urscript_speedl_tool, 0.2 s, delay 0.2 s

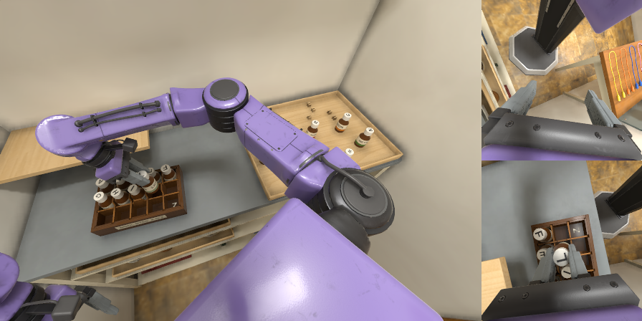R -287 490 283, 34 94 9, 26 0 -96, 28. L -275 475 -75, 35 86 -37, -18 -32 -93, 94. Base. Head -44 55. Camera 640, 0 82 57, 100 0 0

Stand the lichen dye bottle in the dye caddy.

speedl(in_tool([-0.022, 0.001, 0.073, 0.01, -0.04, 0.01]), a=5) # right
rq_move(206) # right
speedl(in_tool([0.000, 0.000, 0.000, 0.00, 0.00, 0.00]), a=5) # left
rq_move(0) # left
set_base([0.000, 0.000, 0.00])
set_head([0.00, 0.00])
